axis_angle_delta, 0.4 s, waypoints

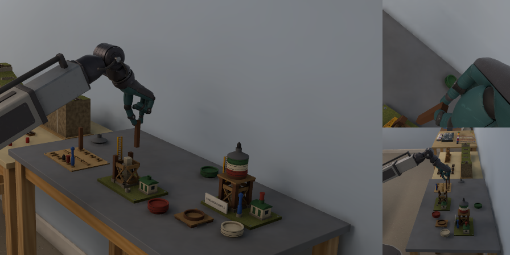R 712 -46 198, 0 1 -100, 99 -11 0, 0, tips 15 39 122, 16 61 122, 7 32 71, -8 28 65, -16 30 56. Base. Camera -386 -1318 678, 69 66 -28, 70 -71 5

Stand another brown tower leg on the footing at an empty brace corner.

position: -0.5 -3.8 -7.3; rotation: -0.89 0.00 -0.45 0.3; gripper: 0.0; thumb: 0.2 1.5 -0.6; index: 0.2 -1.4 -0.4; middle: 0.0 0.0 0.1; ring: 0.0 0.0 -0.2; little: 0.0 0.0 0.1
base: 0.0 0.0 0.0
